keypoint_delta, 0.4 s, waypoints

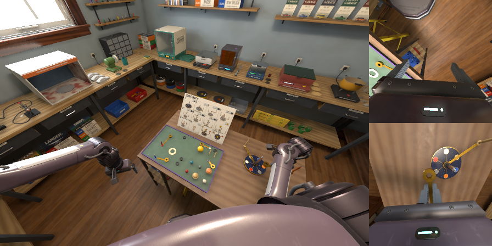R 489 675 278, 0 100 0, 34 0 94, 9. L -342 713 252, -1 100 0, -97 -1 -26, 110. Base. Camera 854, -1 74 67, 100 1 0

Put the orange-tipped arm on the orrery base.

R492498503505499507499499491 L492504503503500499503498499 B502503502
